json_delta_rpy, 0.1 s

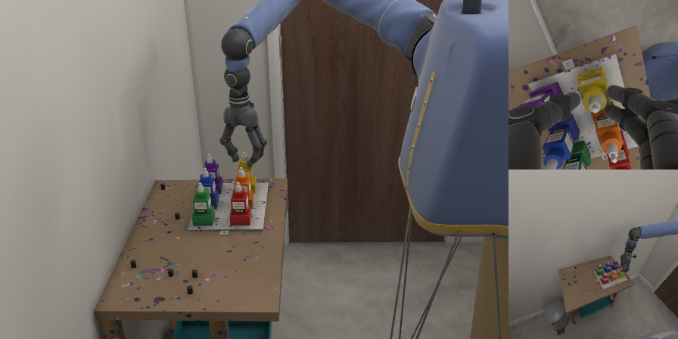R 615 -333 124, 0 0 -100, -92 39 1, 35, tips 0 -30 177, 15 28 178, -15 28 178. Base. Camera 412 1325 946, 9 -88 -46, -100 -7 -6

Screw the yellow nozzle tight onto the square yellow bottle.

{"arm": {"position": {"x": -0.2, "y": 0.3, "z": -0.1}, "rotation": {"roll": 0.0, "pitch": 0.1, "yaw": 10.0}}}
